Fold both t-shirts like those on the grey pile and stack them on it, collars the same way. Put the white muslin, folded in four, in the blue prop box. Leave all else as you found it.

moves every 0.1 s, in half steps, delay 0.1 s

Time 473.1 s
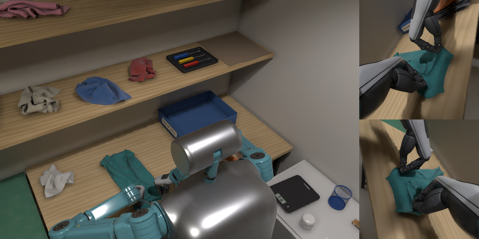C540 R491813486502600497408503540000t514542624i521547625m504550626e572757521 L466812471501600497497497400000t513451623i522453625m505448624e412757396

R497446505495500497500e491460514 L496446502494500498500t504491496i498507497m500504499
R497444505495500497500 L496444502494500498500t503492497i499506497m500503499
R498444506495500497500 L498444503495500497500t503493497i500505498m499502499
R497444508495500497500 L497444505495500497500t502492496
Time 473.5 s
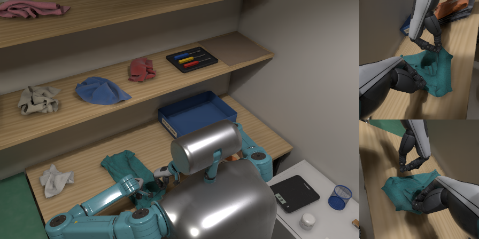C540 R491801487504600493408507540000t514542624i521547625m504550626e571750524 L466800471503600493496494400000t513453623i521451625m504448625e410751399

R496444507496500495500 L496444507495500497500t501498498i500502499m499500500
R494446506 L496446507495500497500t501502500i499500500m500499501e491464514
R494448506497500498500 L494448506t501501500i500499500
R496452507495500497500 L497452505497500498500
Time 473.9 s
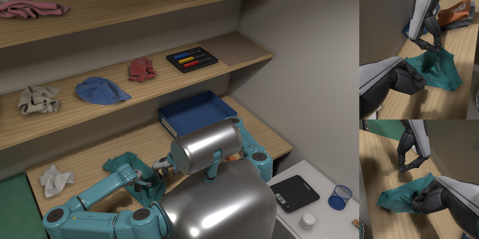C540 R490789488507599491409510540000t514542624i521547625m504550626e569743526 L465788472505599490496490401000t513454623i523450625m503448625e409744402

R494454506495500497500 L497456505495500497500i500501500
R494460506 L497460505
R495466504498500499500 L497466505497500498500
R498480503e499484502 L498480503
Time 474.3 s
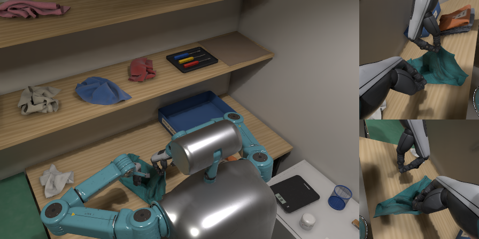C540 R489779489509599488409513539000t514542624i521547625m504550626e568737526 L464779473507599488496488401000t513455623i523449626m503447626e408739404

R499494502e499488502
hold
R500500500 Lt500500499m500501499
hold
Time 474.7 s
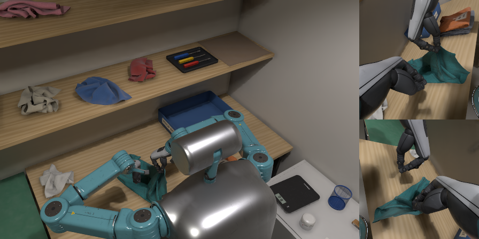C540 R489777489509599487409513539000t514542624i521547625m504550626e568735527 L464776473508599487496487401000t513455623i523450626m503447626e408737405

hold
hold
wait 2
R503512499500498500500 L500508500502500501500t501499500i501500500
R508524498502498501500 L502516501t501504501i501496501m500497501
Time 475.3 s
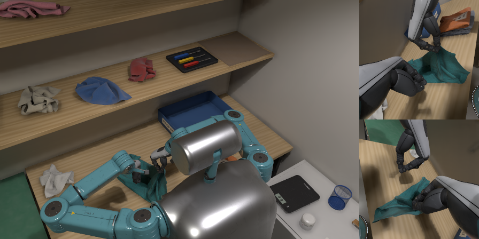C540 R489777489509599487409513539000t514542624i521547625m504550626e568735527 L464776473507599487496487401000t513456622i523450626m503448625e408737405

R513530499502496504500 L503522499503500502500t500514502i501487502m500490501
R513532499502496504500 L503524499504502500500t500521501i500479501m500487500
R514536500503496502500 L501524498504502500500t501518500i500481500m501486499
R516538501503494502500 L502524501503500502500m501490500
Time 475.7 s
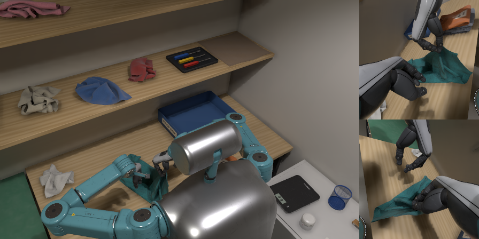C540 R491783489507599489408511537000t514542624i521547625m504550626e571739527 L464781473507599489495489401020t513471624i523436628m503437625e408740404

R519538503502494504500 L502524501505500503500t501504500i499495498
R523538505502494504500 L504524500505500503500i499498499
R525538506505492503500 L506522499t501500501
R528538508505490503500 L506520499503498502500i499500500
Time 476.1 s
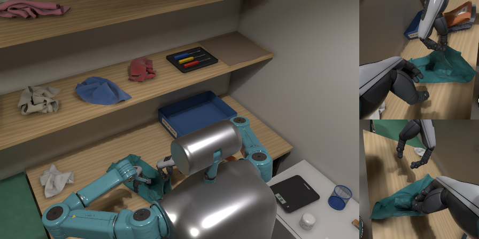C540 R495792490505600492406508533000t514542624i521547625m504550626e577744526 L465786474505600492496493400034t514478623i522429625m504429625e408743402

R531536510503490502500 L506520499505498503500t501499501i499501500
R533536511503490502500 L507520500505498503500i499501500
R530538509502490504500 L507520500503498502500
R527538510502490504500 L507520500503498502500
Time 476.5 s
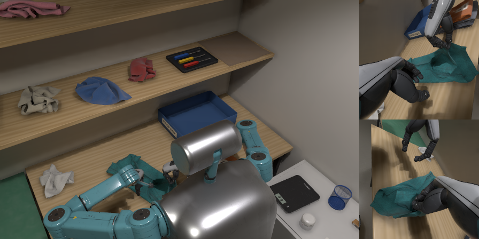C540 R502800492504600495403505526000t514542624i521547625m504550626e586747526 L466790474503600495497496400033t515477625i521429625m504429625e409746402

R523540508503492502500e535508494 L507520500503498502500
R520540506503492502500 L507520500503498502500
R518540505503492502500 L507520500503498502500
R516540505503494502500 L509520501503498502500
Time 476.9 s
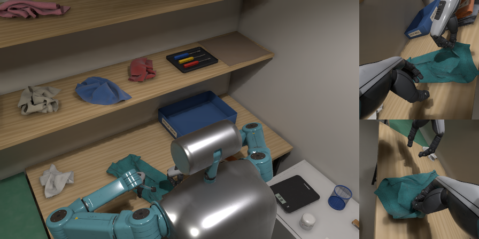C540 R506808494502600497402502519000t514542624i521547625m504550626e594750524 L468795474501600498499498400033t515477625i521429625m504429625e410749403

R514536504502494501500 L509518501
R512534503502494501500 L506518502502498501500e504508505
R508532503502494501500 L506516502502498501500e504506505
R506528502502494501500 L506514502502498501500e504508505
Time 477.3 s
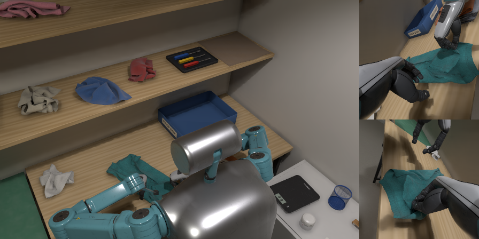C540 R509816495501600499401501515000t514542624i521547625m504550626e598753522 L469799474500600500500500400033t515477625i521429625m504429625e411752404

R504518500 L504508500
hold
hold
hold
R502500501t505531484i498483491m501489494 L506504499500498500500t500497500i500502500m500501500
